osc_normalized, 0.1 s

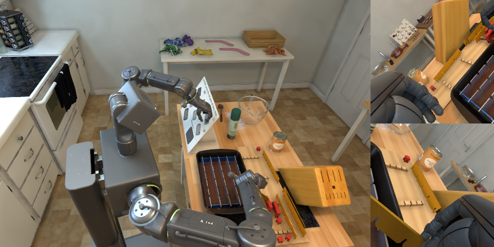R 548 -114 1026, 11 4 -99, 91 40 12, 0, tips 13 36 104, 20 45 105, 6 45 105, -9 36 47, -18 35 43. L 442 227 1173, 5 -3 -100, -90 43 -6, 9, tips 13 -29 104, 20 -50 106, 5 -50 105, -8 -33 55, -18 -33 50. Base. Camera 41 -575 1894, 27 72 -64, 94 -33 3

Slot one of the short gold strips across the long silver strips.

[-0.017, 0.087, 0.000, -0.002, 0.000, 0.115, 1.00, 0.000, 0.000, 0.000, 0.000, 0.000, 0.000, 0.000, 0.000, 0.000, 0.000, 0.000, 0.000, 0.000, 0.000, 0.000, 0.000, 0.002, -0.001, 0.000, 0.000, 0.000, 0.78, 0.000, 0.000, 0.000, 0.000, 0.000, 0.000, 0.000, 0.000, 0.000, 0.000, 0.000, 0.000, 0.000, 0.000, 0.000, 0.000, 0.000, 0.000]
